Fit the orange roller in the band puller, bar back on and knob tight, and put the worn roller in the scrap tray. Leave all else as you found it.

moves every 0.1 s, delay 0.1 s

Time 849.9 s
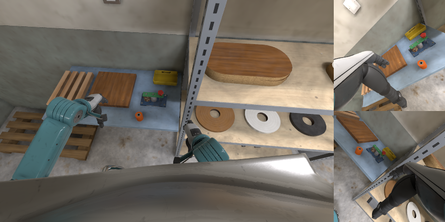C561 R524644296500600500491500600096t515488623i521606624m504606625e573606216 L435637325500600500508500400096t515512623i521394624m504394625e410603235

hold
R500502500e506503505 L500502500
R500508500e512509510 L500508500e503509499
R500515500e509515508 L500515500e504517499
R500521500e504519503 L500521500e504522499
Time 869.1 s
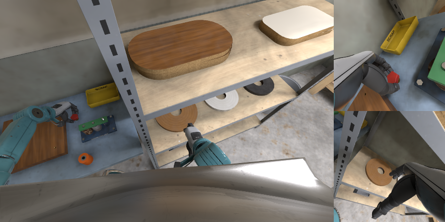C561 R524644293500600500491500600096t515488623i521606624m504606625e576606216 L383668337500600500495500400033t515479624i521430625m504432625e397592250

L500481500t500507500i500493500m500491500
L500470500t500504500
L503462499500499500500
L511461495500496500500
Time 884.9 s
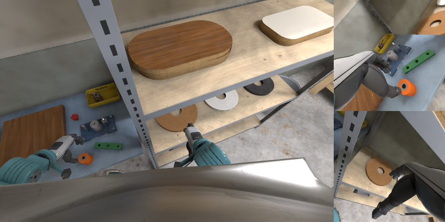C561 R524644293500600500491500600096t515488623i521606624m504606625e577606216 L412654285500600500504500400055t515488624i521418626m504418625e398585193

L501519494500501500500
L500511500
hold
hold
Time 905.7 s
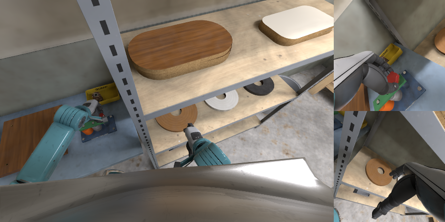C561 R524644293500600500491500600096t515488623i521606624m504606625e577606216 L426650328500600501505501400027t514476624i521433625m504435625e403600234

L502502499500553500500
L501502499500550500500
L501502499499547500500
L500502498499546500500
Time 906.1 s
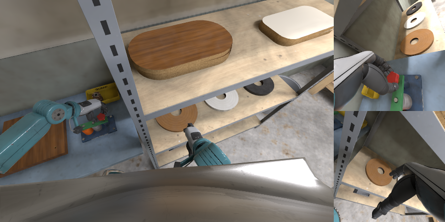C561 R524644293500600500491500600096t515488623i521606624m504606625e577606216 L427650328500600501437501423027t514476624i521433625m504435625e387584245

L500501498500548500500
L501501498500550500500
L501501498500552500500
L501501498500554500500
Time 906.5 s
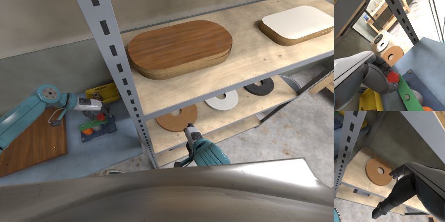C561 R524644293500600500491500600096t515488623i521606624m504606625e577606216 L427650327500600502401501485027t515476624i521432625m504435625e392582259

L501501498500555501500
L500500498499549501500
L500499498499529501500
L500498498
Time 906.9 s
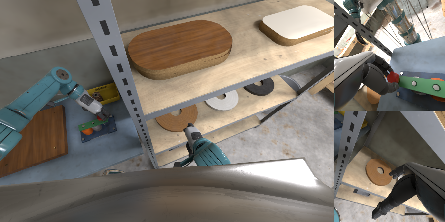C561 R524644293500600500491500600096t515488623i521606624m504606625e576606215 L427650327501600502412500548027t515476624i521433625m504435625e403579275

hold
L500498499
hold
hold
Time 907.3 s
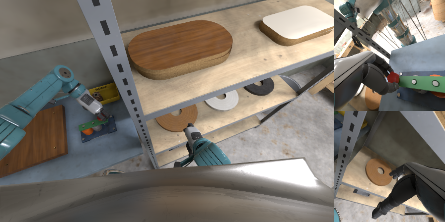C561 R524644293500600500491500600096t515488623i521606624m504606625e577606215 L427650327501600501413500549027t514476624i521433625m504435625e403579276

L500500499500500500500
hold
L500499499
hold
L500500500500500500500
hold
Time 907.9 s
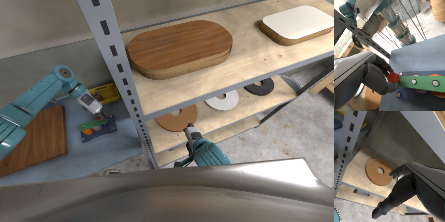C561 R524644293500600500491500600096t515488623i521606624m504606625e577606216 L427650327501600501413500549027t515476624i521433625m504435625e404579276

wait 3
Lt504474492m500507498
hold
hold
Li499517495
L500499499t501488497i500508498m500503499
L500498498t500501500i501500500m501500500
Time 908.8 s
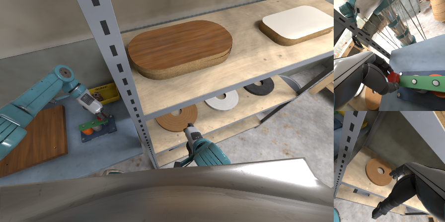C561 R524644293500600500491500600096t515488623i521606624m504606625e577606216 L427650327501600502413500549027t515476624i521432625m503435625e404579276

Li500499500m500499500
L499499498t500501500i500498500m500498500
L497502493499499501500t501501500i500498500m500497500
L497505490t501502500i500497500m500496500
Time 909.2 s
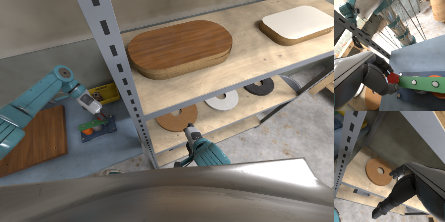C561 R524644293500600500491500600096t515488623i521606624m504606625e576606216 L426650326500600501413500549033t514480624i521430625m504433625e402579275

L508504497499496500500t501506500i500492500m500490500
L519501507499492500500t500505500i500493500
L521500511500490500500
L519500510501490500500t497497500
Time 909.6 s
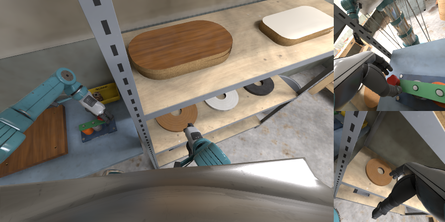C561 R524644293500600500491500600096t515488623i521606624m504606625e577606216 L431651327500600500408500540053t517492625i521423625m504424625e403581274

L516500504500490499500t497491500
L515500500500490499500t498488500
L513500496500489500500t501485499
L510500492500489500500t505485499
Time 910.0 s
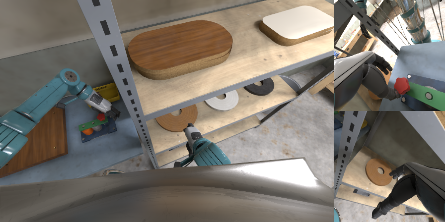C561 R524644293500600500491500600096t515488623i521606624m504606625e577606215 L437651328500600501403499526051t508489624i521423625m504423625e403583271

L504501489499490499500t509487499
L499501487499489500500t510492500
L493502489500489500500t510498501
L489502493500489500500t509504501
